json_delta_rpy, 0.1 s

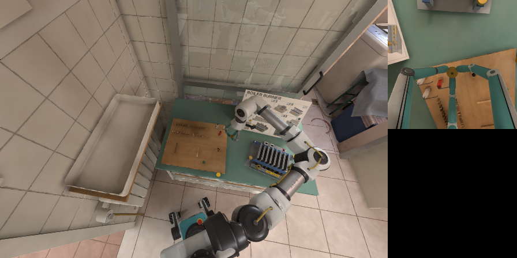R 482 -430 127, 0 0 -100, -27 96 0, 19, tips 0 -16 198, 13 8 199, -14 8 199. Base. Camera 159 -35 992, 47 -18 -86, -36 -93 0

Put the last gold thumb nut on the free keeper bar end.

{"arm": {"position": {"x": -10.9, "y": -25.9, "z": 0.5}, "rotation": {"roll": 0.0, "pitch": 0.0, "yaw": 1.4}, "grip": 0.02}}
